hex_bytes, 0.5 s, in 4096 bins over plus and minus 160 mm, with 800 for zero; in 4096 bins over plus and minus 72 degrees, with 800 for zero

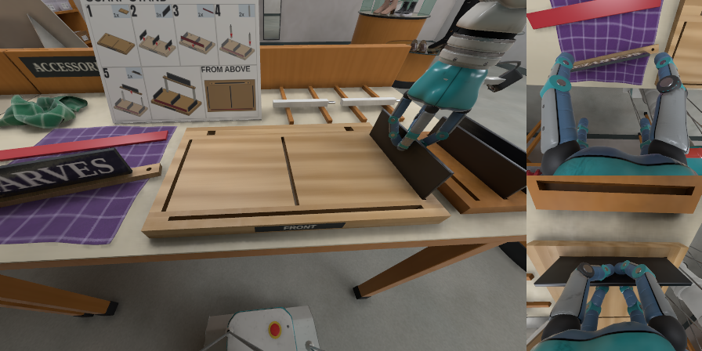R 263 196 267, -4 100 -3, -65 -5 -76, 5, tips 0 -9 121, 9 0 123, 0 9 123, -9 0 123. L -366 16 210, 0 100 0, 64 0 77, 126, tips 0 73 123, 73 0 123, 0 -73 123, -73 0 123. Base. Head -5 47. Camera 267, 0 73 68, 100 0 0

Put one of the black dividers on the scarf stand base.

8007F488E800800800FFF800800800800800800800800800800800800800800800800800800000800800800800800800800800800800800800800800800800800
